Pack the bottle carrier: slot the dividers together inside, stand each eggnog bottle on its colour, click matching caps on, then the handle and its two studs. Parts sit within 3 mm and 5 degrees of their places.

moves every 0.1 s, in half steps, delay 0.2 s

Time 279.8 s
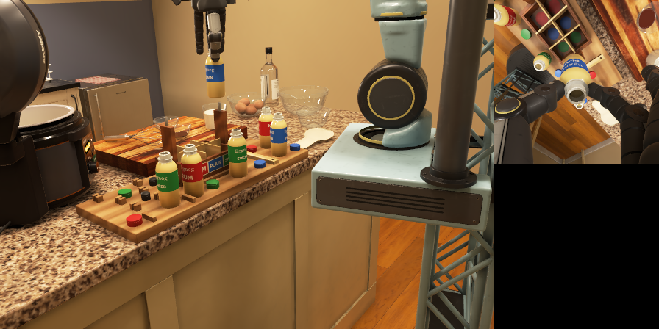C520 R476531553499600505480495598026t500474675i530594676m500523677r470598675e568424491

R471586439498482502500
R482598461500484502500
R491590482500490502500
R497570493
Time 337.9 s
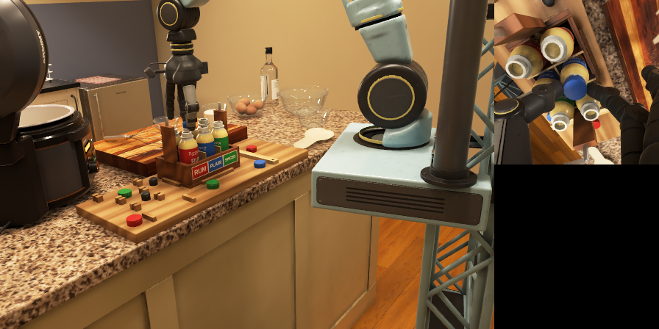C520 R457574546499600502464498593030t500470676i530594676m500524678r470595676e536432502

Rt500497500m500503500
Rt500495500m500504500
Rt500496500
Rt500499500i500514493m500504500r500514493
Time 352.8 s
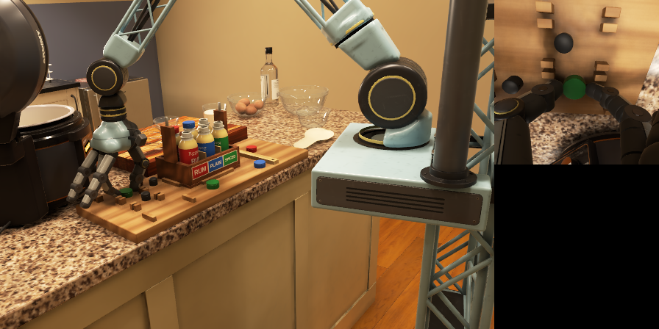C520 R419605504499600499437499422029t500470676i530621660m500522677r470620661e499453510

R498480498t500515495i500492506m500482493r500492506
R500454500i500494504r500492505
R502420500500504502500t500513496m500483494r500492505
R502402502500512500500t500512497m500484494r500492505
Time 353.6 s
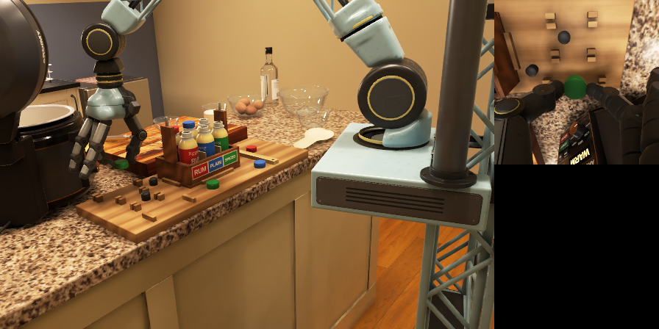C520 R419583504498600499426498432028t500471676i530605672m500523678r470601674e510445507

R543420547500560498500r500497501
R550428555500560500500
R555440562500562500500
R558448566500562498500
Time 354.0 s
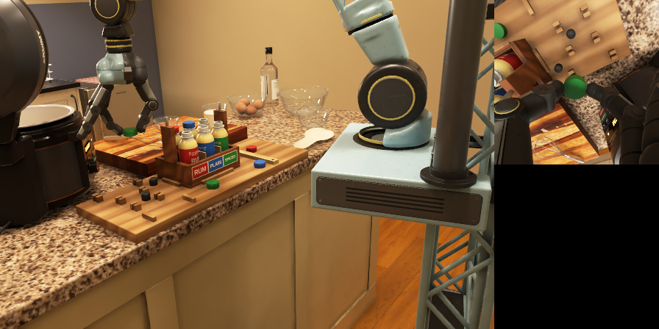C520 R426565512498600500405498470028t500471676i530608670m500523678r470596675e524437502

R560454568498560498500
R562456571500560498500
R564458571500560498500
R564460571500560498500
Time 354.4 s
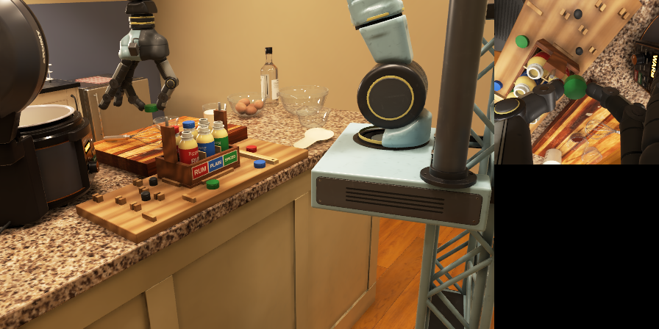C520 R438555526498600500401498514028t500471676i530608670m500523678r470595676e537431500

R564464571500560498500
R564468571500562498500
R565482573500562498500
R565502573500560500500
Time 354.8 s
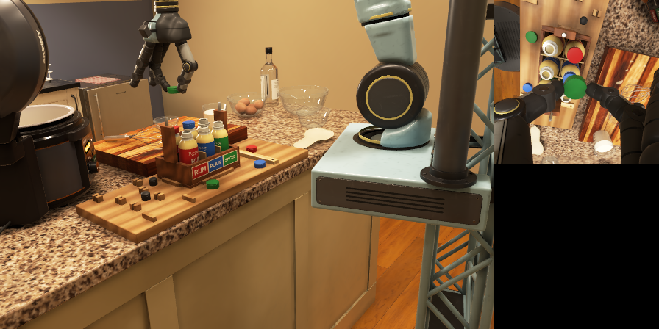C520 R452547541498600501416498555028t500471676i530608670m500523678r470595676e547428498

R555536562500558500500
R539562545500556498500
R521570524500544498500
R509558509502530498500
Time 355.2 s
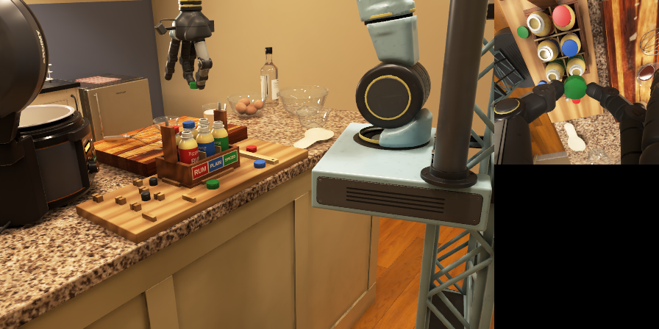C520 R464550554498600501447498585028t500471676i530608670m500523678r470595676e552427499

R504532501502514500500
hold
hold
R500500500
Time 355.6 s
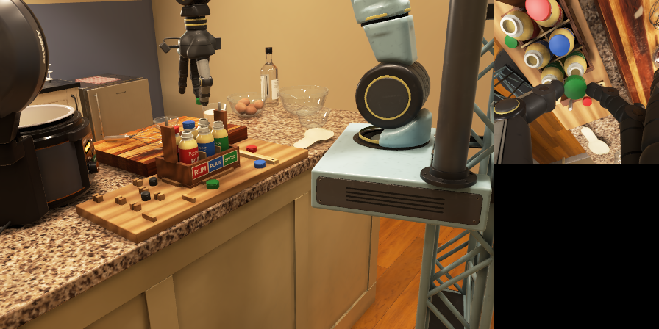C520 R466560556499600502464498593028t500471676i530608670m500523678r470595676e547428501

R500504500
R500518500
R502534502
R502546502
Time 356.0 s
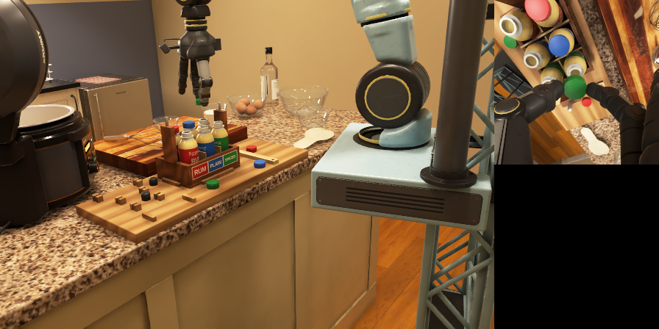C520 R466560556499600502464498593028t500471676i530608670m500523678r470595676e547428501

R500550502
R500542500
R500530498
R500514500
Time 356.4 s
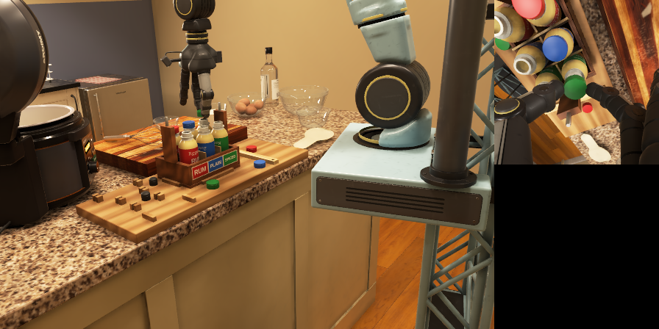C520 R466569557499600502464498593028t500471676i530608670m500523678r470595676e542430504

R500504500
hold
hold
R500506500
R500514500t500508498m500488496
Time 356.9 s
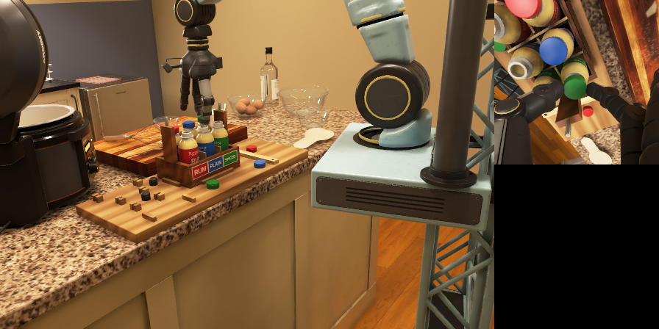C520 R466572557499600502464498593028t500471676i530608670m500523678r470595676e540431505

Rt500503499m500496499
Rt500499500m500501500
hold
Rt500499500
